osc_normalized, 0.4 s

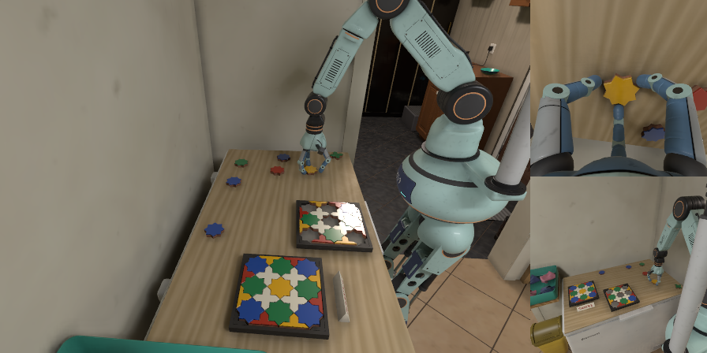R 421 -69 30, 0 0 -100, 96 -28 0, 57, tips 0 -36 146, 32 19 146, -31 18 147. Base. Camera 517 914 591, 7 -85 -52, -100 -8 -1

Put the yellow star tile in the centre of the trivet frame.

[0.000, 0.002, -0.002, 0.000, 0.000, 0.000, 0.55, 0.000, 0.022, 0.000, -0.030, -0.019, 0.000, 0.026, -0.016, 0.000, 0.000, 0.000, 0.000]
